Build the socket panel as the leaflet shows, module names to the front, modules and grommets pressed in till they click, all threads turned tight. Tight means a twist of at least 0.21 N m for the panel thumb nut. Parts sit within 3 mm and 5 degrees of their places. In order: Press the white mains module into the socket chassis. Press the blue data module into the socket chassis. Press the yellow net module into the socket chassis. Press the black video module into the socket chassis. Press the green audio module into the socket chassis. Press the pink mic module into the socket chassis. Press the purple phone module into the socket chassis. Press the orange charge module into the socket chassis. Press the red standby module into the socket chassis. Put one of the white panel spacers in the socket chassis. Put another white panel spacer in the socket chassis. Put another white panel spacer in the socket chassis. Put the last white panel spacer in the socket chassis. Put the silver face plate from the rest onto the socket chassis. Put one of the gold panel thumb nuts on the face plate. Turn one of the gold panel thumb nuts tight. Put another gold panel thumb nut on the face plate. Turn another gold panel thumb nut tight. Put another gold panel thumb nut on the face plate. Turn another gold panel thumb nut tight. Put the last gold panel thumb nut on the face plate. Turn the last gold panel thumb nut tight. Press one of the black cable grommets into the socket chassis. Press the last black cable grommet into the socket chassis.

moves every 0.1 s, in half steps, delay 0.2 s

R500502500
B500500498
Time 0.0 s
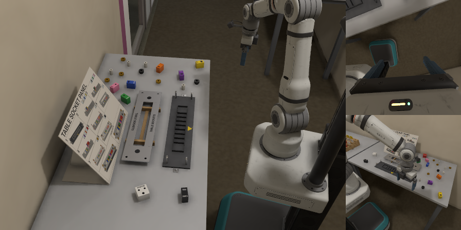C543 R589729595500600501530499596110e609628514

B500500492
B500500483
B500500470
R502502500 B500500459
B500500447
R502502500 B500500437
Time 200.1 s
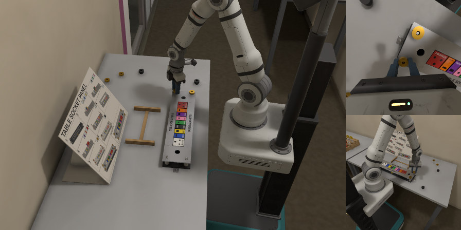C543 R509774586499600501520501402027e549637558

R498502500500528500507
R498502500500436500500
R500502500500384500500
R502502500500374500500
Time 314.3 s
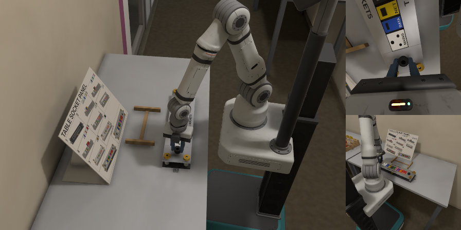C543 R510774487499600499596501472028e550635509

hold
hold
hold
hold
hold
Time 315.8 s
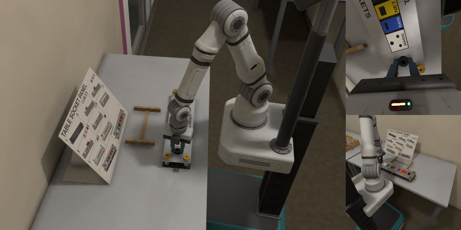C543 R510775487499600499596501473028e549635508

R500514500
R500510500
R500506500
R500504500
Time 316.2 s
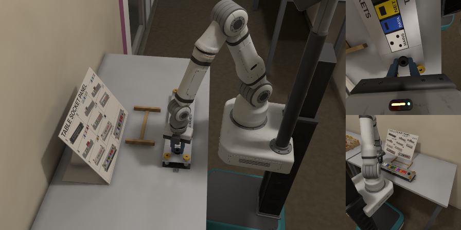C543 R510775487499600499596501472028e549635508

hold
hold
R500502500500500500512
hold
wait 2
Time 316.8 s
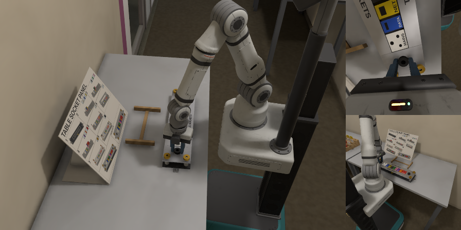C543 R510775487499600499596501473038e549635508

R500492500
R500474500
R498442498500500500521
R494408497
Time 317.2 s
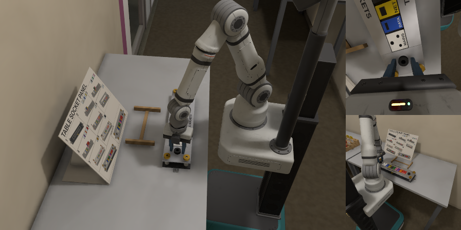C543 R510773487499600499596501472040e551634509

R493392495
R492398497
R492424497
R494450497
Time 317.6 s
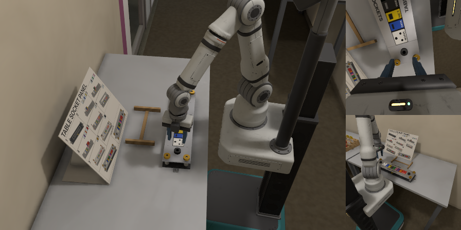C543 R509752486499600499596501473058e566628517

R496476498
R498492498
hold
hold
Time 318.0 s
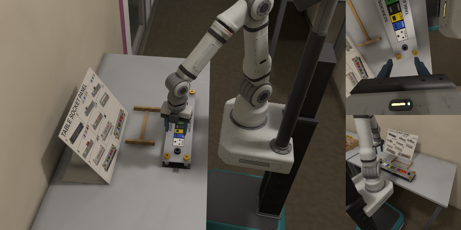C543 R508745486499600499596501473061e571627519

hold
hold
hold
hold
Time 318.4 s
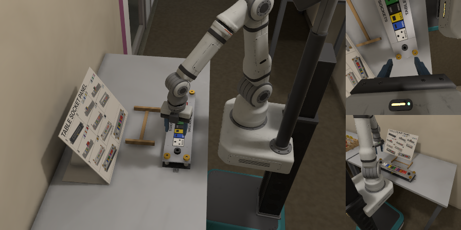C543 R508745486499600499596501473061e571627519

hold
hold
hold
hold
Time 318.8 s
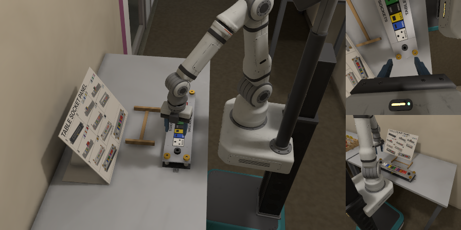C543 R508745486499600499596501473061e571627519

done
